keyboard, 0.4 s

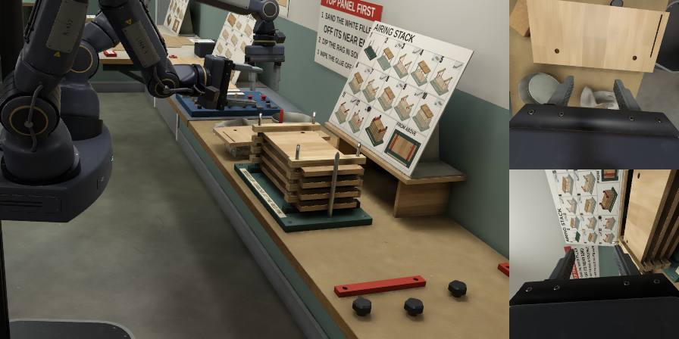R 21 325 1359, 87 14 48, -12 99 -7, 64. L 63 430 1810, 7 98 -16, -92 0 -40, 66. Base. Camera 606, 3 36 93, 100 -8 0

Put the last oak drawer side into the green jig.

R> a12 f56 w51 k2 q12 l3 L> d38 f48 s37 i6 j2
